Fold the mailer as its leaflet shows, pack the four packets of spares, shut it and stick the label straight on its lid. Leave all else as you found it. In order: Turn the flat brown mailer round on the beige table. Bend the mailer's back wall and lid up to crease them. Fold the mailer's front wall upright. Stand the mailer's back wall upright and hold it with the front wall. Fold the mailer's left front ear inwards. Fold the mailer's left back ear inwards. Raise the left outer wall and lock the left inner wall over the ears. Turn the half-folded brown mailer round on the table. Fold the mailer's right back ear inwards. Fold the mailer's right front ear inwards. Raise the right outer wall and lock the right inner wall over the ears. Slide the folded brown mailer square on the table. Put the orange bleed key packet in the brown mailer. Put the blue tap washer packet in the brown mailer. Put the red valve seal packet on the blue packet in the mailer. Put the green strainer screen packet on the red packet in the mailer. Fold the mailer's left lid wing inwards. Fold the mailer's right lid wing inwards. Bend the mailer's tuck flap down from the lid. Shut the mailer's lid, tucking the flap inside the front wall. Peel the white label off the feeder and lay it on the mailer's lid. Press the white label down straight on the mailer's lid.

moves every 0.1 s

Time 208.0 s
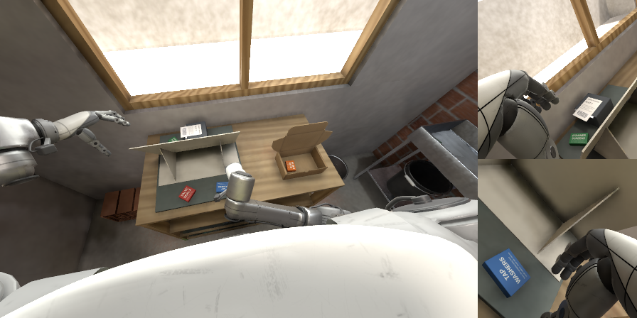C558 R499660326516599504471501596054t513515634i524585635m507586635r488587632e582636277 L400602341524595519472525407100t509507634i525391636m506391635r489390632e350526233 E489558

R462500497502519496500e435508501
R463500498501519497500e436504499
R468500498501516498500e446500498
R483500498501509499500
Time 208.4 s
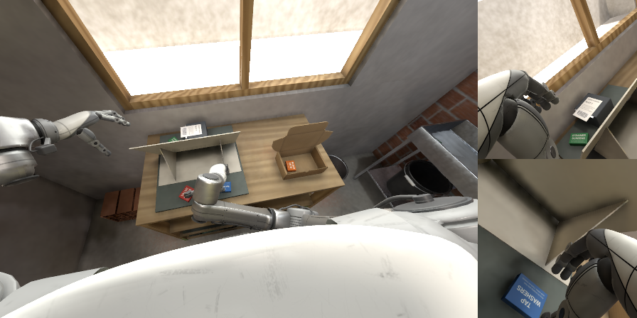C558 R485660325521598501495500600054t513515634i524585635m507586635r488587632e557638276 L400602341524595519473525407100t509507634i525391636m506391635r489390632e350526233 E489558

hold
R502500499500500500500
hold
hold
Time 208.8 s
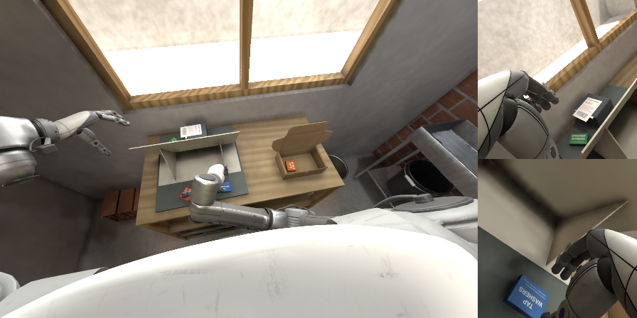C558 R484660325521598501496500600054t513515634i524585635m507586635r488587632e555638276 L400602341524595519472525407100t509507634i525391636m506391635r489390632e350526233 E489558

R502514500500500500500t500498500i500504500m500503500r500503500
R504529501500501500500t499495500i500506500m500506500r500505500
R504534500m500505500
R503530499
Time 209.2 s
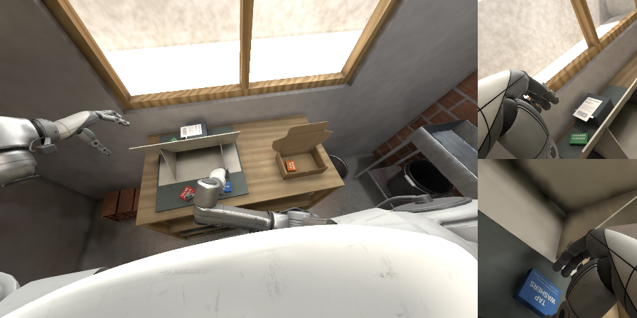C558 R485671326521598501497500600064t512511634i524591635m507591635r488592632e557638274 L400602341524595519472525407100t509507634i525391636m506391635r489390632e350526233 E489558

R502524499e505500499
R501518500
R501510500
R501503499
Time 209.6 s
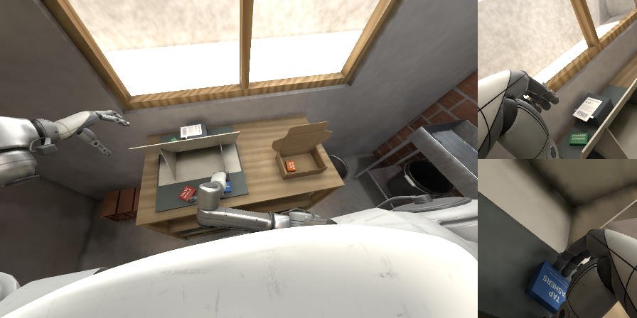C558 R485678326521598501497500600065t512510634i524591635m507592635r488592632e559639273 L400602341524595519472525407100t509507634i525391636m506391635r489390632e350526233 E489558

hold
hold
Rt500503500i500498500m500498500r501499500
Rt501506500i500494500m500495500r501495500
hold
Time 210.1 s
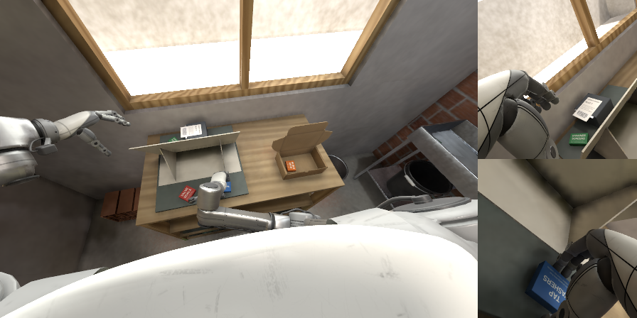C558 R485678326521598501497500600057t513514634i524587635m507588635r489589632e559639273 L400602341524595519472525407100t509507634i525391636m506391635r489390632e350526233 E489558

Rt501505500i500495500m500495500r500495499
Rt501504500i500495500m500495500r500495500
Rt501504500i500495500m500495500r500495500
Rt501503500i500496500m500495500r500495500
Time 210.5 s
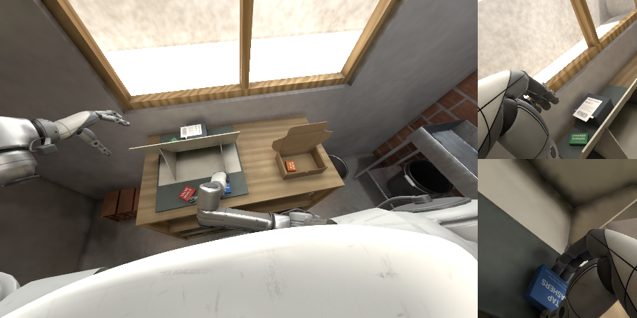C558 R485678326521598501497500600048t513518634i524582635m507583635r489582632e559639273 L400602341524595519472525407100t509507634i525391636m506391635r489390632e350526233 E489558

Rt500499500i500501500m500499500r500495500
Rt500504500i500499500
Rt501510499i500496500m500499500
Rt501514498i500493499m500497499
Rt501512498r500498500
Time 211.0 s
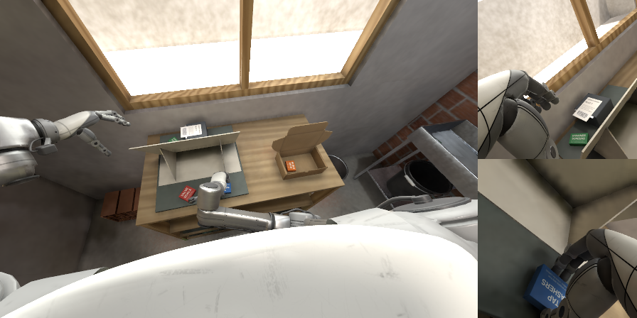C558 R485677326521598501497500600046t513519634i525581635m507583636r489579632e559639273 L400602341524595519472525407100t509507634i525391636m506391635r489390632e350526233 E489558

Rt501513498i500492499m500494499r500496500
R501497500t501513498
R501491500t501513498i499492499
R501478499t501513498r500497499
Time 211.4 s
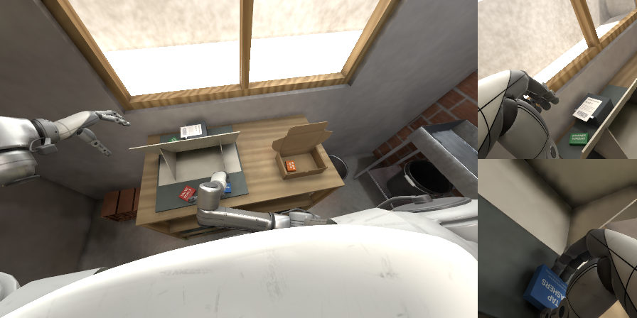C558 R485676326521598501497500600045t514520634i525580635m507582636r489577632e559639273 L400602341524595519472525407100t509507634i525391636m506391635r489390632e350526233 E489558

R502466499t501513498
R507461499500497500500t501513498e500498510
R515463500500494500500t501513498m500496499e511498512
R529472502500488500500t501513498e531497512
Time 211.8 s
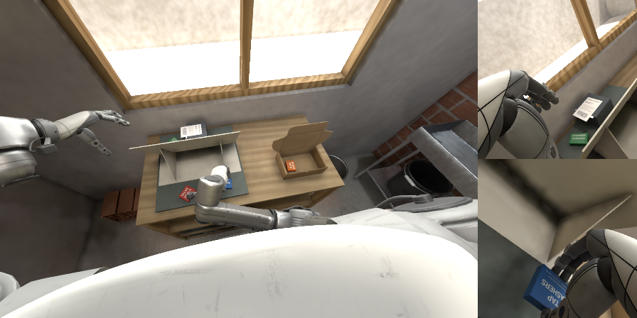C558 R488662326520598502493500600045t514520634i525580635m507581636r489577631e560638276 L400602341524595519473525407100t509507634i525391636m506391635r489390632e350526233 E489558

R540481503500484500500t501513498r500498500e549495509
R547487503500481499500t501513498e560491508 L503499499500500500500
R548488503500481499500t501513498e564487507
R547489503500480500500t501513498e566482506
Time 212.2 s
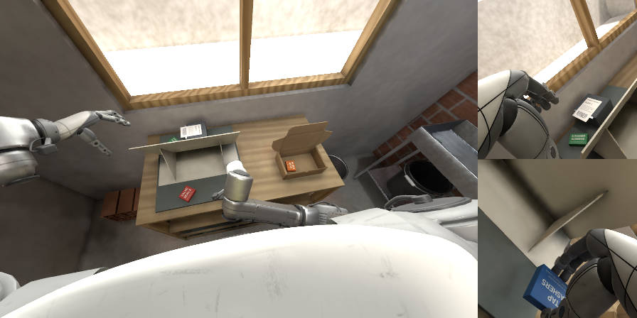C558 R505655327520598507468500595045t514520634i525580635m507581636r489577632e583635279 L400602341524595519472525407100t509507634i525391636m506391635r489390632e350526233 E489558

R546489503500481500500t501513498r500497499e568476505
R547489503500481500500t501513498e569468503
R547489503500481500500t501513498e570460502
R547491504499480500500t500513498r500498499
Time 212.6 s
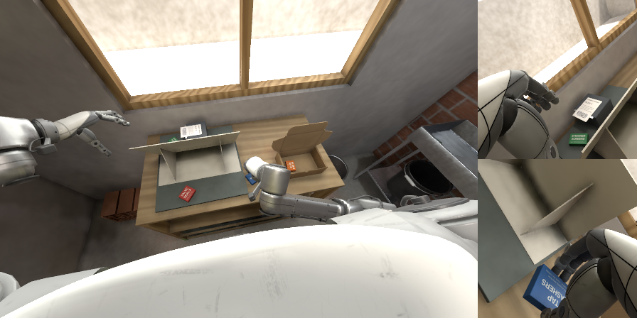C558 R523651329517598512443500582045t514520634i525580635m507581636r489577632e612622280 L400602341524595519473525407100t509507634i525391636m506391635r489390632e350526233 E489558

R546493506500481500500t500513498
R545495509500481500500t500513498
R545497511500481500500t500513498r500499500
R545499513500480500500t500513498
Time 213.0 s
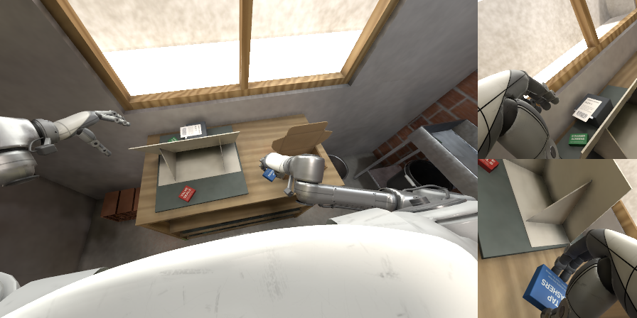C558 R541649333514598517422500563045t514520634i525580635m507581636r489577631e637598279 L400602341524595519473525407100t509507634i525391636m506391635r489390632e349526233 E489558

R544501515500480500500t500513498
R543504517499481501500t500513498
R542505519499481501500t500513498
R542507521500481500500t500513498
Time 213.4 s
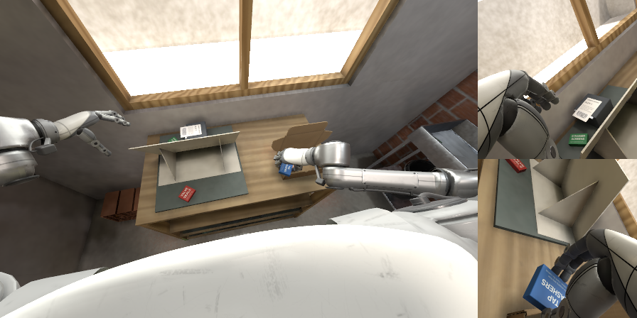C558 R558650339508598519408500538045t514520634i525580635m507581636r489577631e649570281 L400602341524595519473525407100t509507634i525391636m506391635r489390632e349526233 E489558

R541508522500481500500t500513498
R535507520500484500500t500513498
R530505517500487500500t500513498
R526505513500488500500t500513498e489464531
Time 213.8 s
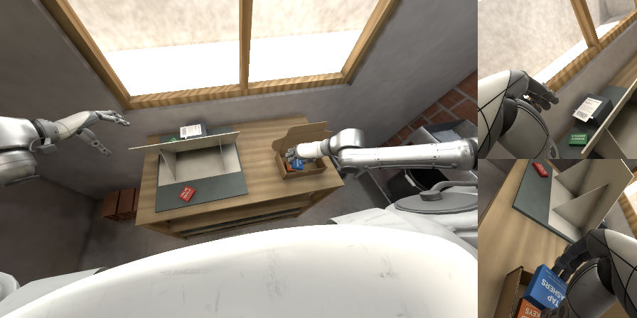C558 R573653348503598521401500515045t514520634i525580635m507581636r489577631e649550291 L400602341524595519472525407100t509507634i525391636m506391635r489390632e349526233 E489558

R524504512500489499500t500513498e488471527 Le500499502
R522503511500491499500t500513498e491484518
R518503509499491499500t500513498e496499509
R516503508499490500500t500513498e499509502
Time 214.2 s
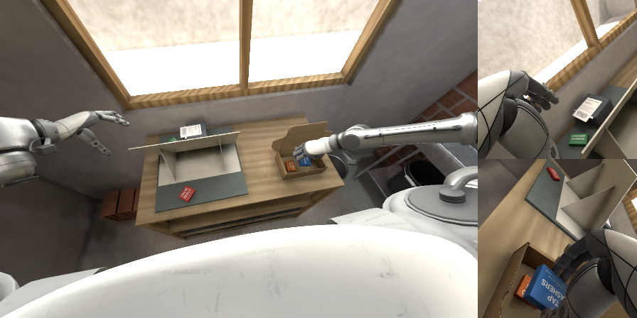C558 R582655353501598522400500502045t514520634i525580635m507581636r489577631e647542297 L400602341524595519473525407100t509507634i525391636m506391635r489390632e349526233 E489558

R520505510499489500500t500513498e500517499
R529506515499485499500t500513498
R530506516499485500500t500513498
R518503510499490500500t500513498
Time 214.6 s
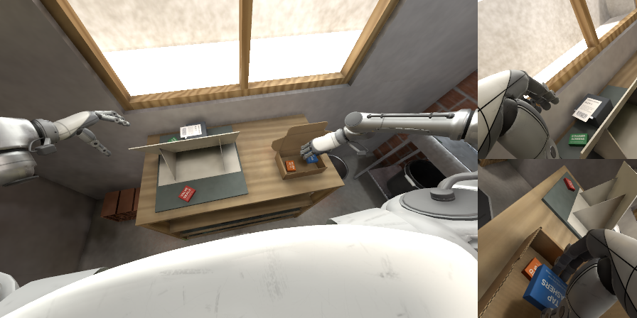C558 R592657359496598521401500483045t514520634i525580635m507581636r489577631e646549298 L400602341524595519472525407100t509507634i525391636m506391635r489390632e349526233 E489558

R506501502t500513498
Rt500513498
Rt500513498
Rt500513498
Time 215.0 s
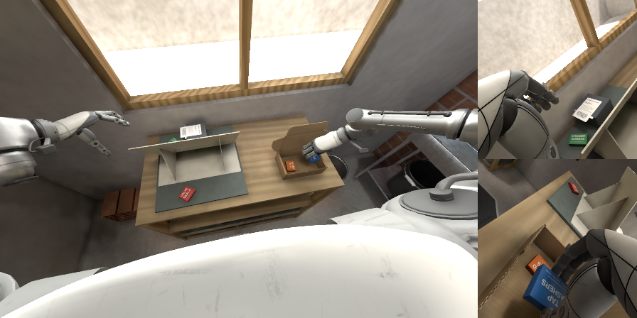C558 R594658359496598520402500480045t514520634i525580635m507581636r489577631e646550298 L400602341524595519472525407100t509507634i525391636m506391635r489390632e349526233 E489558

R500501499t500513498
R499514499t500513498
R498530499500501500500t500513498
R496541499t500513498
